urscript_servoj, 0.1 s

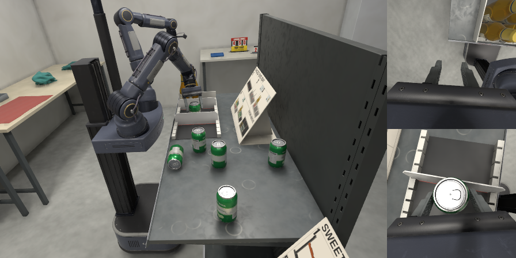R joints -47 62 9 86 -43 81 155, 367 68 85, 14 -53 -84, -97 -26 0, 74. L joints 32 -13 -10 102 -17 78 -40, 228 473 275, 0 0 -100, 1 -100 0, 40. Torso joints 575. Base. Camera 442 -1154 652, -6 86 -50, 100 3 -7
servoj([-0.8266, 1.0854, 0.1629, 1.5068, -0.7558, 1.4142, 2.7050]) # right
rq_move(83) # right
servoj([0.5580, -0.2342, -0.1721, 1.7876, -0.3041, 1.3555, -0.6920]) # left
rq_move(161) # left
set_torso([0.575])
set_base([0.000, 0.000, 0.0000])

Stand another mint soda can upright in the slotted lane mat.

servoj([-0.8335, 1.0197, 0.1781, 1.4885, -0.7346, 1.4894, 2.6636]) # right
servoj([0.5581, -0.2337, -0.1724, 1.7877, -0.3040, 1.3545, -0.6922]) # left
set_base([0.000, 0.000, -0.0001])
